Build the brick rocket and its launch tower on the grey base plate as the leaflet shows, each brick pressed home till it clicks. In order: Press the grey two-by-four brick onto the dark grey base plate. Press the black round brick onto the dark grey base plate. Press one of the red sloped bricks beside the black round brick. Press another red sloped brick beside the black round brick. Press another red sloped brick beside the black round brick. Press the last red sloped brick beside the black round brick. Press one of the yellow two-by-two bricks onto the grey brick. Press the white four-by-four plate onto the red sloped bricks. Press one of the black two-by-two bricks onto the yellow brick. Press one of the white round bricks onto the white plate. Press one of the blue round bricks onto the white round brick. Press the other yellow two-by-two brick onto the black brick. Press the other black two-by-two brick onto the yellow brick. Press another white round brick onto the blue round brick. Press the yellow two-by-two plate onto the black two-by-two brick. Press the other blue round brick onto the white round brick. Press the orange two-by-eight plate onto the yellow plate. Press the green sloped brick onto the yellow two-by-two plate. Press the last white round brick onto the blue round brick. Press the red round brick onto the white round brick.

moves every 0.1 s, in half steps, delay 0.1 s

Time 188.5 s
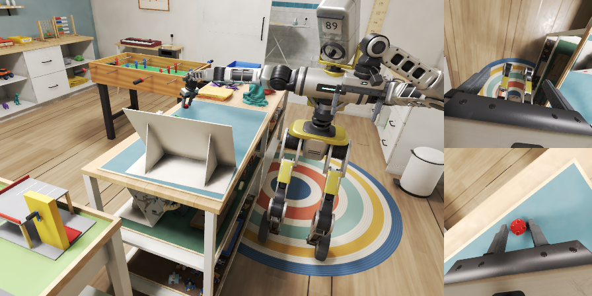C530 R452664665476594523569500573044e506593596 L610585456500600500406500534110e675562453

R500502500500500500460
hold
hold
R500500500500500500490
R500498500500500500490
R501484496500502500490
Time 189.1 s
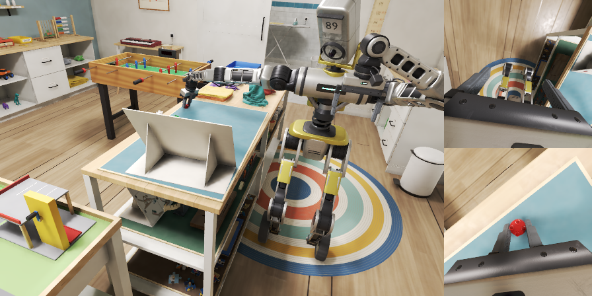C530 R452665665476594523569500573031e507594597 L610585456500600500406500534110e675562453

R498466486
R490452460500502500500
R486448429500504500500
R481448403498504499500e483394430
R478452386500506497500
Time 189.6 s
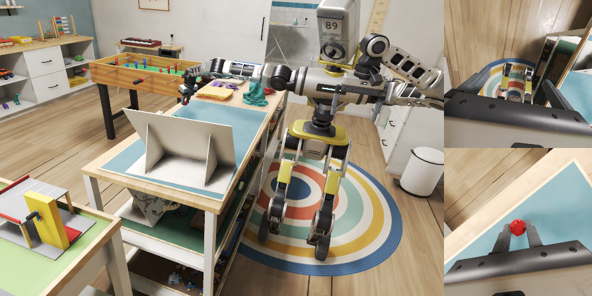C530 R451656657476594523571501571031e502580588 L610585456500600500406500534110e675562453

R478456380500506497500
R476456379498506499500
R478458380498508499500
R476458382500510500500
R476458382500510500500
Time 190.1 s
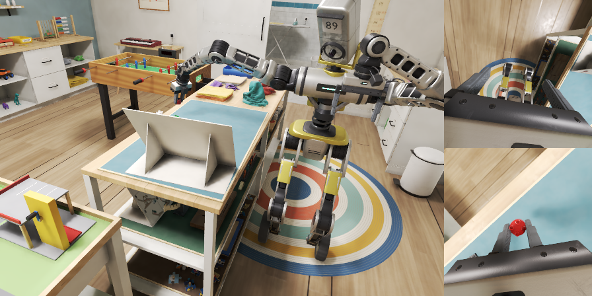C530 R445644626478594524574500567031e502560567 L610585456500600500406500534110e675562453

R476460382498508499500
R478460383498508499500
R478460383500508500500
R478460380500508500500
R476462382500508500500
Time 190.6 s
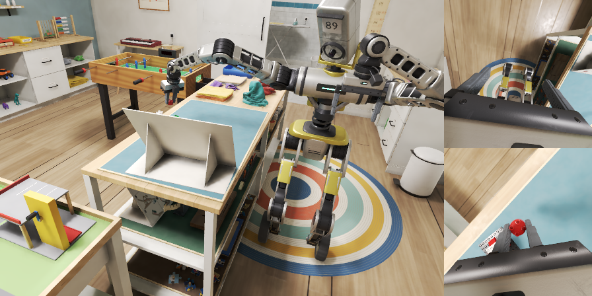C530 R439633595480594526580500561031e506556543 L610585456500600500406500534110e675562453

R478468393
R481476406498504499500
R485488421498504499500
R487500438
R492514464
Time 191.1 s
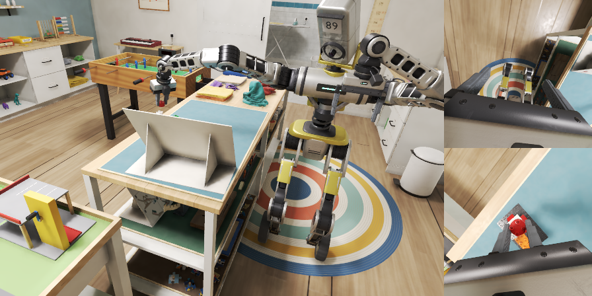C530 R433625568482594527583500556031e510559530 L610585456500600500406500534110e675562453

R495520486
R498514499
R500504500
hold
R500500500
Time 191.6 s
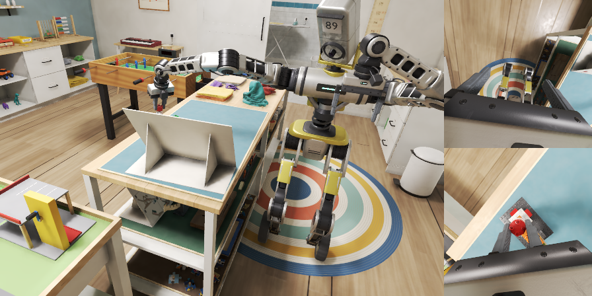C530 R432628563482594527583500556031e510562528 L610585456500600500406500534110e675562453

hold
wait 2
R500506500
R500512500502500501500
R500514500
R498512499
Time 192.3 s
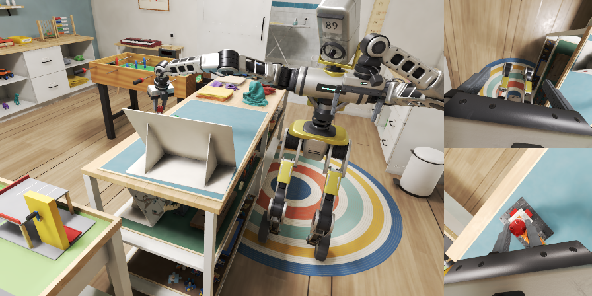C530 R432630563481594528583500556031e510562528 L610585456500600500406500534110e675562453

R499514502
R499520502
R499520502
hold
R500508500
R500502500
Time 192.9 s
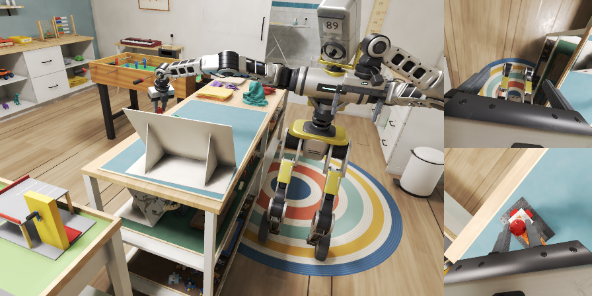C530 R432631563480594528583500556031e510564527 L611585456500600500406500534110e675562453

hold
hold
R500502500498500499514
R500502500498500499513
hold
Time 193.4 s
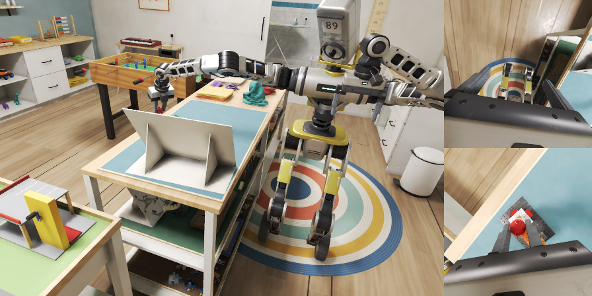C530 R432632563481594528583500556044e510564527 L610585456500600500406500534110e675562453

R500498500
R500496500
R500480500
R503462500500500500536
R518442499e522458494
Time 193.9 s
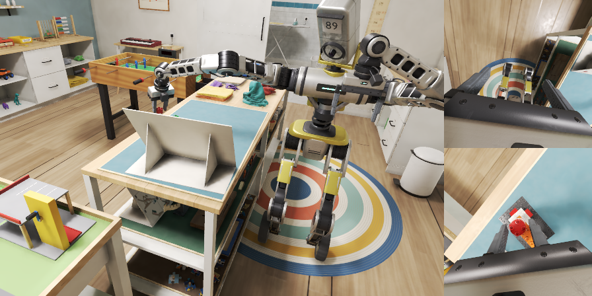C530 R432630563481594527583500556044e510563528 L610585456500600500406500534110e675562453

R543432500e537442481
R578432496e565430461
R606442495e586426450
R618454496e593434453
R612468497e589448462
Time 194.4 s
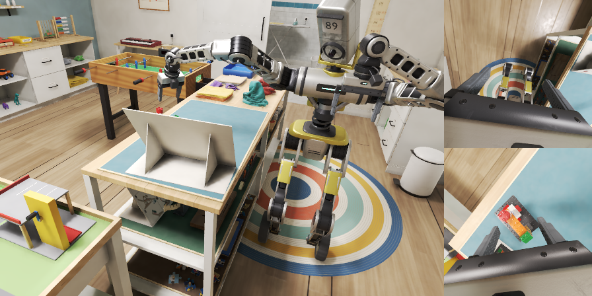C530 R447614562481594527583501556080e523547520 L610585456500600500406500534110e675562453

R594488498e573466470
R574498498e557478478
R551500499e539486485
R533496500e526492492
R516496499e514496495
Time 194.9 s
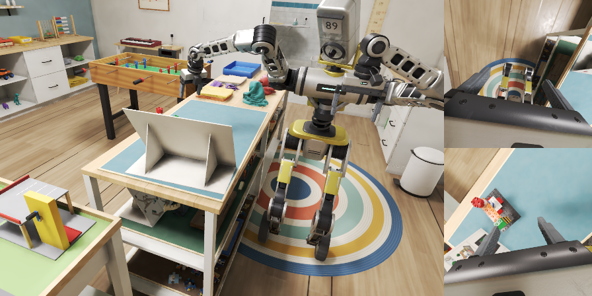C530 R470610562481594527583501556080e541538513 L610585456500600500406500534110e675562453

R506498499501500498500e504500498
hold
hold
hold
hold
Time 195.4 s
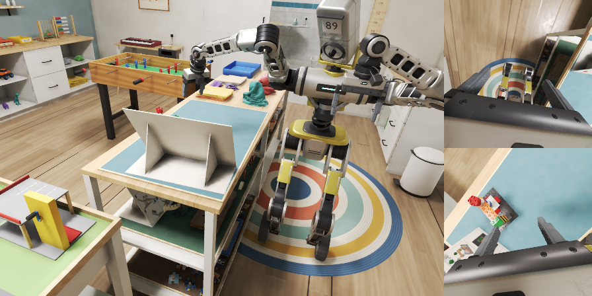C530 R472609562481594528583500556080e543537513 L610585456500600500406500534110e675562453

hold
hold
hold
hold
hold
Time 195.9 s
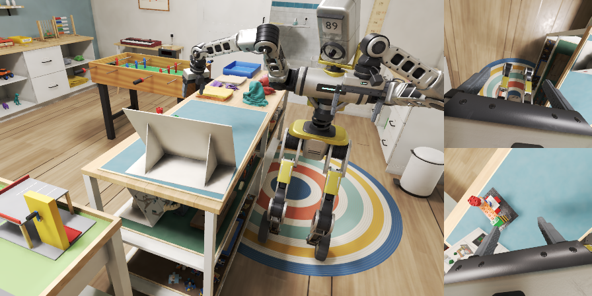C530 R472609562481594528583500556080e543537513 L610585456500600500406500534110e675562453

hold
hold
hold
hold
hold
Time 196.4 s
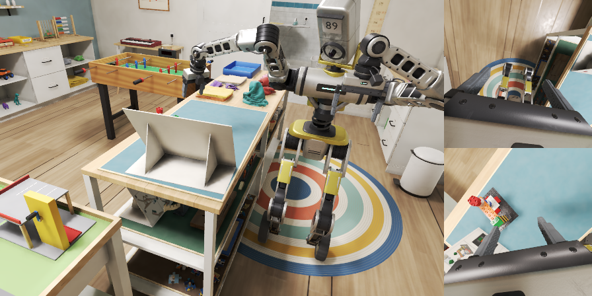C530 R472609562481594528583500556080e543537513 L610585456500600500406500534110e675562453

done
